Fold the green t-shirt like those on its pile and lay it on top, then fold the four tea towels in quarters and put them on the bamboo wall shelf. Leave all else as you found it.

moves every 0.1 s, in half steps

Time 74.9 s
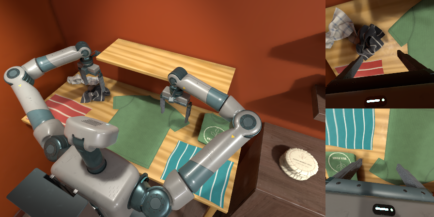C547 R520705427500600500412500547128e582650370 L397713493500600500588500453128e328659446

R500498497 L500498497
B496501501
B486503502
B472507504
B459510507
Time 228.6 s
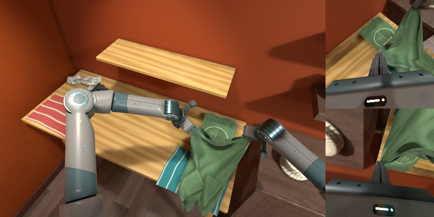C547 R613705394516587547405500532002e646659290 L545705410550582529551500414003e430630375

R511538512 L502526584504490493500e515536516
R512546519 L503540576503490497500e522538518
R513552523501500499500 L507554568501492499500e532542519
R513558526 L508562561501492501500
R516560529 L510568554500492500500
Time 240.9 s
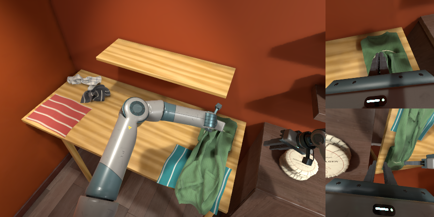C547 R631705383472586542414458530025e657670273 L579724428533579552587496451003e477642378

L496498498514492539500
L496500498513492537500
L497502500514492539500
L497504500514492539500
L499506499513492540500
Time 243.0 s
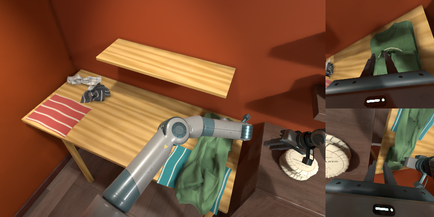C547 R631705383472586542414458530025e657670273 L580724427484573566580549465032e511650363

L489458480481502466500
L481464480477504470500
L471468481473506471500
L455472482470508474500e395480544
L445474483471508475500
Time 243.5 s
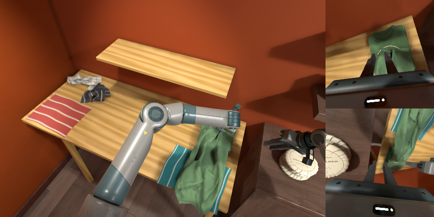C547 R631705383472586542414458530025e657670273 L576717423504585553587523457032e491642373

L435474484472510477500
L433476484471510478500
L430478484472510479500
L431480485474508481500
L440482486479506484500
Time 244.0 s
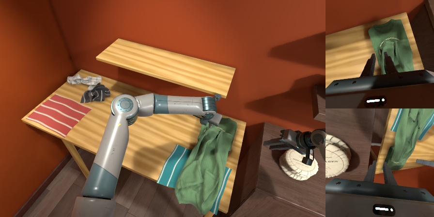C547 R631705383472586542414458530025e657670273 L563712420521591535586499449032e465641380

L452486490483504488500
L471492492
hold
hold
L497498500500500500500
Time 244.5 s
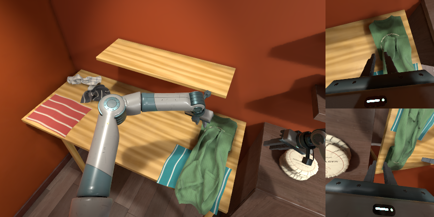C547 R631705383472586542414458530025e657670273 L557710419527592528585491447032e455642381

hold
hold
hold
R488502511500500497507 L501502501503498497500e506500500
R478510523500502494500 L505508506503496494500e504504502
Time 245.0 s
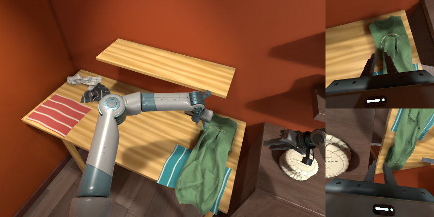C547 R631705383472586542414458530025e657670273 L557710419527592528585491447032e455642381

R462520541499504490500 L511514514507494490500
R449528554499506487500 L516520520507490487500
R443534562499506484500 L518524522509488486500
R443534565499508484500 L521524522510488485500
R443534565499508484500e453496575 L521524522510490485500
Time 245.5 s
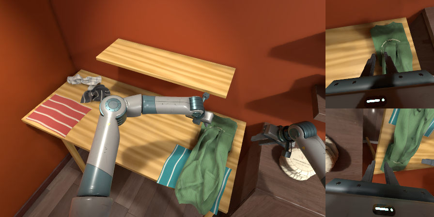C547 R622711393480589542412465533032e650670285 L560714423532589534587487452032e456645382

R443534565499508484500 L521522522510490485500
R440534565500506483500 L519522523510488485500
R443532562500506483500 L521522522510488485500
R452528554500506486500 L518520519510490488500
R463520540500506489500 L514512515509492489500
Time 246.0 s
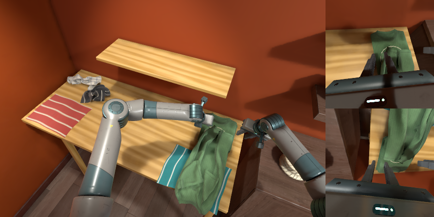C547 R609719409494591542411477538032e639669300 L565720428538581544589481459032e457651383

R478510523 L507506507
hold
hold
R499498499
hold
hold
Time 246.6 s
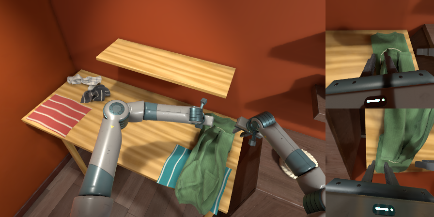C547 R607721412497591542411479540032e636669303 L566721430539579547589479460032e457652383

R497500500 L504500502
R496502501500500503500 L511500503501500501500
R493508504500498506500 L522502506e535500497
R490510507501498507500 L531504509501500504500
R490514507503500509500 L534506512501500504500
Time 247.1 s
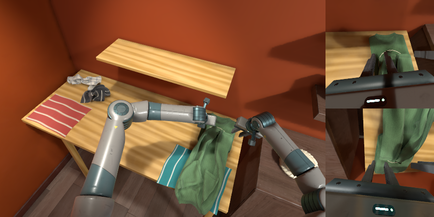C547 R605723413494591542411476539032e636670304 L570722431538579547590481460032e461652383

R488514508503500509500 L534510512501500504500
R488516508501500510500 L532512511503500503500
R488518508501498510500 L532514508504500504500
R490524507501498510500 L528520506504500504500
R490530504 L524526502
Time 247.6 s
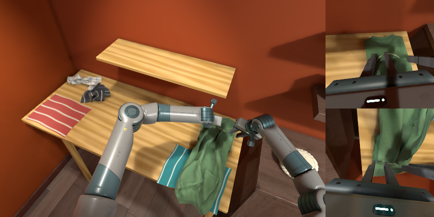C547 R604727415488590543413470538032e635674304 L577725433536580548590484460032e471654381

R490532504 L518530499503500503500
R491532503 L514532498
R494528500 L507528499501500501500
R497520500 L503524497
R499512499 L501512499
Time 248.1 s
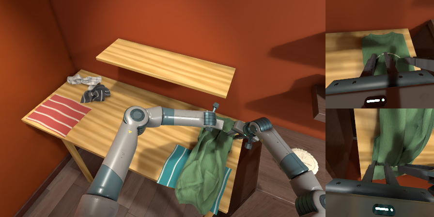C547 R602732416487589543413469538032e634678304 L580732434534580549590486460032e475659381

hold
L500502500
hold
hold
L499498499
hold
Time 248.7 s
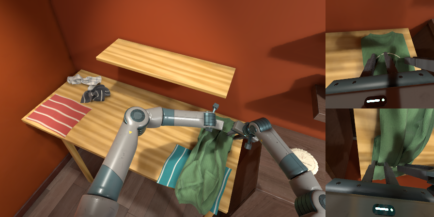C547 R602733416487589543413469538032e634678305 L580733434534580549590486460032e476659381

R501504499499502499468 L499498499500500500468
hold
R499504499500500500500
hold
R500504497
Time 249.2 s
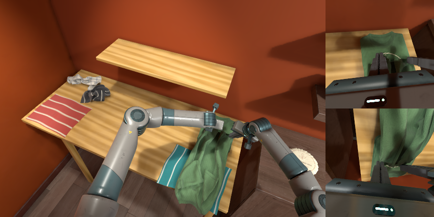C547 R602733416487589543413469538003e634678305 L580732434535580549590486460002e476659381

hold
hold
hold
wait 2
R500498497500502497500 L490492501501500501500
R503494497 L480482502503498500500
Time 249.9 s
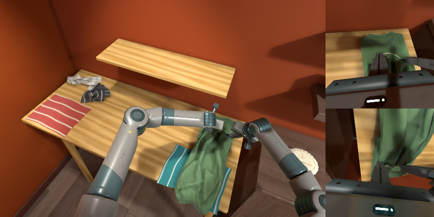C547 R602734416488589543413469538002e634678305 L579732434534580550590486460002e475659381

R504486496503502494500 L466468508506498500500e476476504
R507480496506502495500 L456458509509498497500
R507474496507502493500 L449452513510498499500
R507472496507504493500 L445456511510498499500
R507472499507504493500 L442464514511498500500
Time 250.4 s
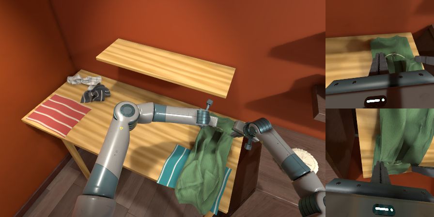C547 R604729415492588547412471539002e636676303 L570724436534576555591488460002e466653382

R508474500506504492500 L437474515513500502500
R508476500506502492500 L434480518513504505500e448484503
R508476503506502492500 L433486519510506507500
R511478506507502493500 L433492519508508509500
R511478512507502493500 L436492519508510509500
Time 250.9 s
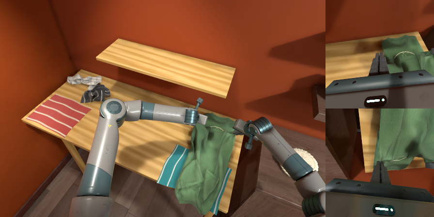C547 R606725416498586551412474540002e637674302 L556721440533573560590495456002e454650383

R516484523509502492500 L445496527510510510500
R520488536512504489500 L459498533508510509500
R525494550512504489500 L483500543505506506500
R529498557510504488500 L503502552504502502500e521512502
R528500562509504489500 L515506557e538516502
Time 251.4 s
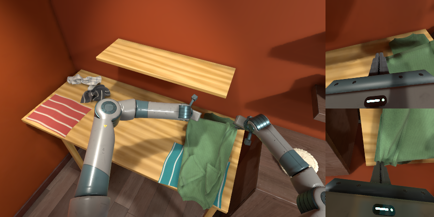C547 R611723426505582557411478540002e634673305 L551721449533572561587501451002e449650383

R528502562507504490500 L522508559501498499500e542520501
R528510559509502492500 L521512557e547528503
R527520555506502492500 L521518554e548530501
R524530552506502492500 L520528550500500500500
R523536547506502492500 L519534546
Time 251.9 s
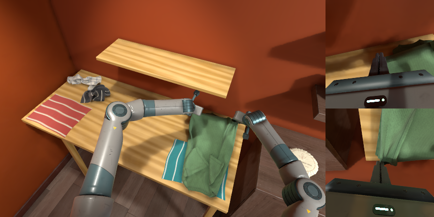C547 R617728439510579560410481540002e625675313 L555725462533572561588500452002e458655383

R519534537 L515532536
R515526527 L511524526500500500500
R507514513503500497500 L505512514
hold
hold
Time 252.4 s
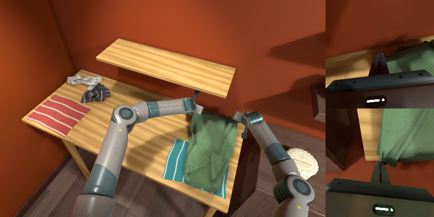C547 R619732444512578562410482540003e619678317 L557730466533572561588500452002e463660383

hold
hold
R507482493501502499527
R515462483503502500500
R521438461503500503500
R519426438498498507500
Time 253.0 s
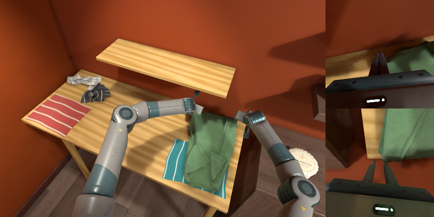C547 R621728442513577563410482540030e623676314 L557730467533572561588500452002e463660383

R511426415488496511500
R501436400477494513500
R486452389471494516500
R476462385470492515500
R469472380471492513500
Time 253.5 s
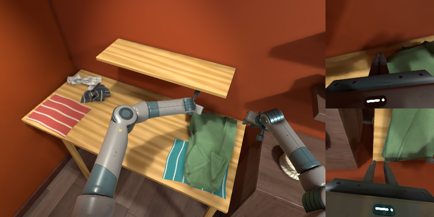C547 R621715421503585552411479540030e636668303 L557730467533572561588500452002e463660383

R467474377473492512500
R465478376473494512500
R464478377474494511500
R462478379477494511500
R461480377477494511500
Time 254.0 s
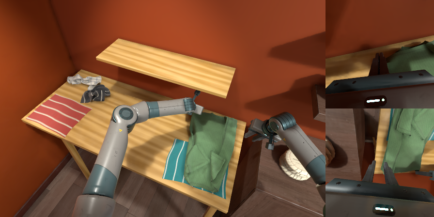C547 R615711398496593537411480540030e645663292 L557730466533572561588500452002e463660383

R463480376477494511500
R464480377479494509500
R462480379479496509500
R464480383480496508500
R468484399483496508500
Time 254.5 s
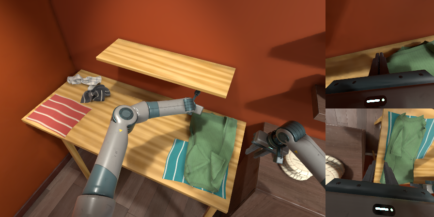C547 R608707372488596524411480540030e652662281 L557730466533572561588500452002e463660383

R474488420486496505500
R483492450
hold
hold
hold
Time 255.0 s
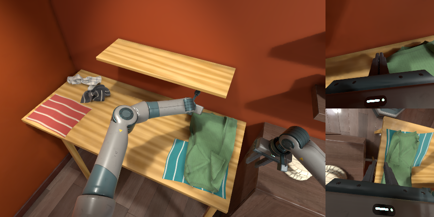C547 R604705359485598516410480540030e655661277 L557730467533572561588500452002e463660383

hold
hold
L502486496504500502500
L507474496510498502500
L517460492518498505500
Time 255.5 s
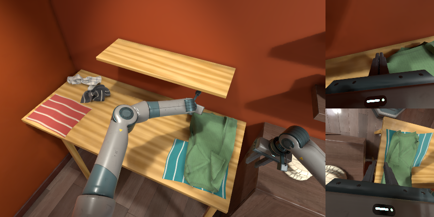C547 R604705360485598516410480540030e655661277 L558728466532570563588502453002e463659383

L526454489524496505500e534476492
L537454484527496508500
L546458481527494511500
L550466480522494512500
L552474479518494513500
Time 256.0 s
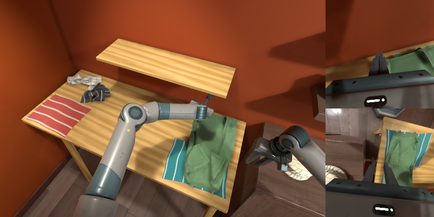C547 R604705359485598516410480540030e654661277 L567719463525560576589517457002e472654381

L552480479515494516500
L553486477512496519500
L554494476511496520500
L554502476508496520500e599514462
L553510477506496521500
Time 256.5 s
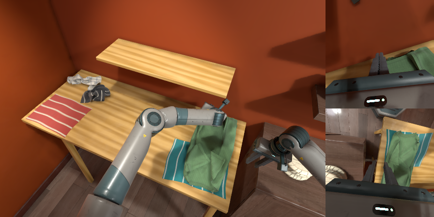C547 R604705359485598516410480540030e654661277 L579718459515557581587532462002e490655376

L550516477505496523500
L550522477502498523500
L546526479504498521500
L543534481505498520500
L537538481507498519500
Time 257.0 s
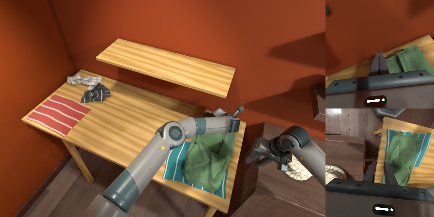C547 R604705359485598516410480540030e654661277 L590724455504556583581547464002e510663366

L527536485505500514500
L517528489505500511500
L506516495
hold
hold
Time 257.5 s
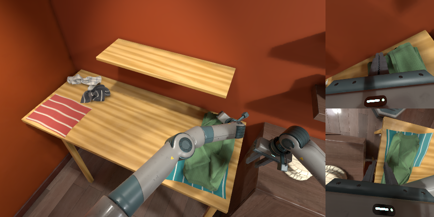C547 R604705359485598516410480540030e654661277 L594729454500554584577553466002e520671359

hold
hold
hold
hold
L494496497
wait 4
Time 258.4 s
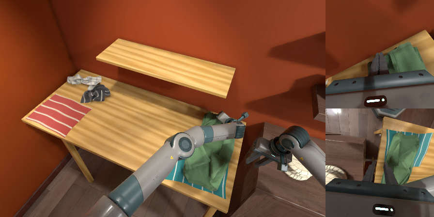C547 R604705359485598516410480540030e654661277 L593729454500554584577553466002e520671359

L500484489499500499533
L502468476499500496500
L497450456496498490500e477442519
L485440440491498484500
L471440434482496481500
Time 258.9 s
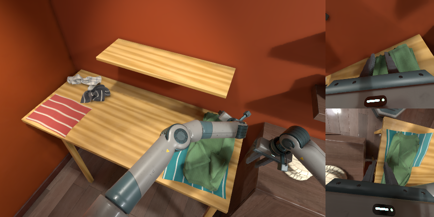C547 R605705359485598516410480540030e654661277 L593721446503557582581547465035e515662362

L462448434472498479500
L451456436467498482500
L441462437464500482500e404442544
L431466436462500483500e397450542
L423468436461500485500e391458539
